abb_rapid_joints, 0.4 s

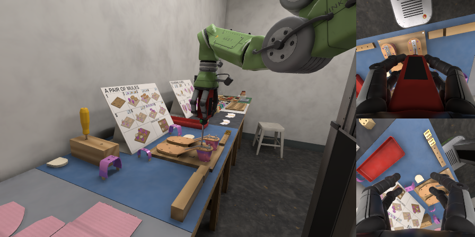R joints 24 -30 92 53 114 155 -55, 422 -350 262, 0 1 -100, -82 57 0, 62, tips 18 -39 147, 18 39 147, -18 39 147, -18 -39 146. L joints -42 -40 90 56 49 -135 -11, 340 -33 197, 1 1 -100, 22 97 1, 35, tips 18 24 146, 18 -26 146, -18 -26 146, -18 24 146. Torso joints 821. Base. Camera 168 596 347, 39 -89 -26, -91 -41 4
T_ROB_R: MoveAbsJ [24.1,-29.5,91.8,53.2,114.2,155.1,-55.1], vmax, fine, tool0;
T_ROB_R: g_MoveTo 62.0;
T_ROB_R: Set_thumb [18.3,-39.2,146.7];
T_ROB_R: Set_index [18.4,38.9,146.6];
T_ROB_R: Set_middle [-18.4,38.9,146.8];
T_ROB_R: Set_ring [-18.4,-39.4,146.3];
T_ROB_L: MoveAbsJ [-42.2,-39.8,89.9,56.1,49.3,-134.8,-10.7], vmax, fine, tool0;
T_ROB_L: g_MoveTo 34.5;
T_ROB_L: Set_thumb [18.4,24.2,145.8];
T_ROB_L: Set_index [18.4,-26.3,146.0];
T_ROB_L: Set_middle [-18.4,-26.2,145.7];
T_ROB_L: Set_ring [-18.4,24.1,145.9];
Set_torso [821.1];
Set_base [0.0,0.0,0.0];

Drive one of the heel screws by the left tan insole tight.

T_ROB_R: MoveAbsJ [24.1,-29.2,91.7,53.0,114.2,155.1,-55.1], vmax, fine, tool0;
T_ROB_R: g_MoveTo 62.4;
T_ROB_R: Set_index [18.4,39.2,146.6];
T_ROB_R: Set_middle [-18.4,39.2,146.8];
T_ROB_R: Set_ring [-18.4,-39.7,146.3];
T_ROB_L: MoveAbsJ [-42.1,-39.4,88.5,56.2,48.5,-133.6,-11.6], vmax, fine, tool0;
T_ROB_L: g_MoveTo 19.6;
T_ROB_L: Set_thumb [18.7,-14.6,123.6];
T_ROB_L: Set_index [18.4,27.1,110.6];
T_ROB_L: Set_middle [-18.4,26.0,112.2];
T_ROB_L: Set_ring [-18.4,-26.6,112.4];
Set_base [0.1,0.0,0.0];
